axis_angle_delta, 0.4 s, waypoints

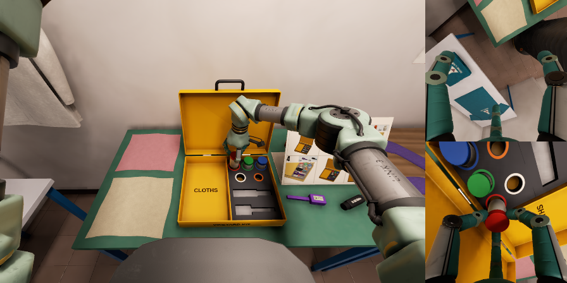R 590 -100 120, 0 -1 -100, -51 86 -1, 37, tips 0 -24 146, 23 14 146, -25 14 146. L 327 454 597, 0 0 -100, 0 -100 0, 142, tips 0 82 147, 71 -41 147, -71 -41 147. Base. Head 0 46. Camera 108 0 707, 69 0 -72, 0 -100 0

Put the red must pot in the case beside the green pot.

right position: 0.1 -0.2 -0.6; rotation: 0.99 0.15 0.05 0.5; gripper: 2.2; thumb: 0.0 0.8 -0.3; index: -1.1 -0.6 -0.4; middle: 1.2 -0.7 -0.4
left position: 0.0 0.0 0.0; rotation: 0.36 -0.93 0.05 0.1
base: 0.0 0.0 0.0
head: 0.1 -0.1
